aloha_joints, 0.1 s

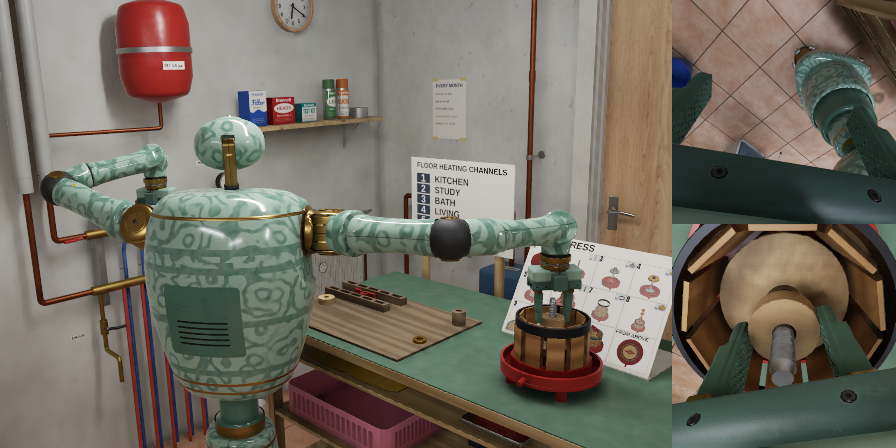R joints 86 120 -88 75 -115 103 -92, 108 -750 161, 2 0 -100, 25 -97 0, 53. L joints 155 73 -132 117 152 -121 81, 361 376 295, 0 0 -100, 0 -100 0, 110. Torso joints 387. Base. Camera -1399 -614 714, 95 23 -21, 23 -97 -3
[2.698, 1.276, -2.299, 2.038, 2.660, -2.116, 1.410, 1.00, 1.497, 2.094, -1.533, 1.310, -2.010, 1.790, -1.603, 0.48, 0.387, 0.000, 0.000, 0.000]

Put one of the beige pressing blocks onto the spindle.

[2.698, 1.275, -2.299, 2.037, 2.661, -2.116, 1.410, 1.00, 1.560, 2.089, -1.610, 1.310, -2.015, 1.746, -1.581, 0.39, 0.387, 0.000, 0.000, 0.000]
